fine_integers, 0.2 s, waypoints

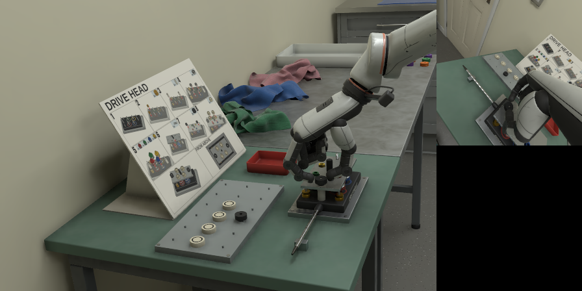R 415 -274 72, 0 0 -100, 100 4 0, 11, tips 19 44 154, 26 90 155, 9 64 89, -14 61 80, -31 59 72. Base. Camera 444 875 599, 15 -93 -35, -99 -12 -9
41548,-27450,7198,-21809,-22602,-6,1131,1945,4429,15405,2588,8969,15540,914,6411,8888,-1397,6088,7955,-3107,5942,7231,0,0,0

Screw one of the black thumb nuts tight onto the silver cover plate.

42447,-27214,8961,-21822,-22591,16,1892,2345,3729,15505,2508,9423,15555,914,6311,9688,-1397,5888,8555,-3007,5542,7631,-12,-10,-1
